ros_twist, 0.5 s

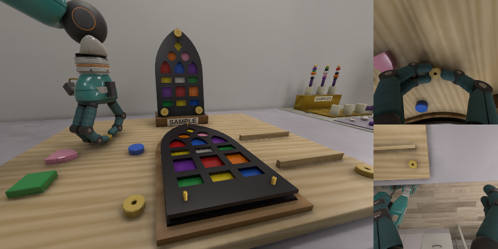R 360 -339 932, 0 1 -100, 27 -96 -1, 126, tips 0 -94 133, 12 93 134, -12 93 134. L 495 213 841, 0 0 -100, 98 -22 0, 15, tips 0 17 129, 12 -15 130, -12 -15 131. Base. Camera 192 5 981, 95 5 -31, 6 -100 0

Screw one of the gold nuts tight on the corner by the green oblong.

right_twist: {linear: {x: 0.000, y: 0.000, z: 0.000}, angular: {x: 0.00, y: 0.00, z: 0.00}}
right_gripper: {position: 0.126}
right_thumb: {thumb_x: 0.000, thumb_y: 0.000, thumb_z: 0.000}
right_index: {index_x: 0.000, index_y: 0.000, index_z: 0.000}
right_middle: {middle_x: 0.000, middle_y: 0.000, middle_z: 0.000}
left_twist: {linear: {x: -0.031, y: -0.034, z: 0.072}, angular: {x: 0.00, y: 0.00, z: 0.17}}
left_gripper: {position: 0.000}
left_thumb: {thumb_x: 0.000, thumb_y: 0.000, thumb_z: 0.000}
left_index: {index_x: 0.000, index_y: 0.000, index_z: 0.000}
left_middle: {middle_x: 0.000, middle_y: 0.000, middle_z: 0.000}
cmd_vel: {linear: {x: 0.000, y: 0.000}, angular: {z: 0.000}}
